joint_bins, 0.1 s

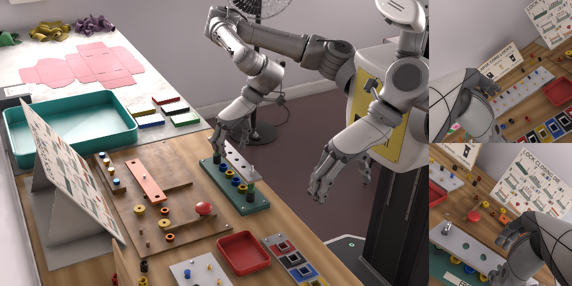R joints 90 63 -69 125 -112 85 -97, 520 -127 122, 0 0 -100, 100 0 0, 46, tips 14 20 134, 26 82 135, 7 83 135, -11 43 71. L joints 76 93 -38 134 90 -87 63, 518 319 296, 0 0 -100, -100 0 0, 104, tips 9 10 133, 25 -112 135, 7 -113 135, -11 -113 131. Torso joints 572. Base. Camera 1088 926 882, -37 -76 -53, -90 44 0

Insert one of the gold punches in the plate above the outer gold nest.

125 131 127 119 127 123 118 99 128 129 128 128 128 128 128 128 128 128 128 128 128 128 128 128 128 128 128 255 128 128 128 128 128 128 128 128 128 128 128 128 128 128 128 128
